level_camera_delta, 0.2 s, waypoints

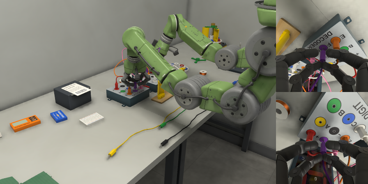R 68 472 1286, -44 89 6, -4 4 -100, 12, tips 18 -14 131, 18 14 130, -18 7 144, -18 -6 143. L -10 470 1068, 2 91 42, -99 6 -9, 12, tips 18 14 131, 18 -14 130, -18 -6 145, -18 7 143. Base. Camera 560, 0 43 90, 100 0 0

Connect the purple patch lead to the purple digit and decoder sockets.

R500505500500500500500t500500499i500500500m500488494r500512494 L501505500500500500501t500501499i500500500m500517491r500493497 B500500500
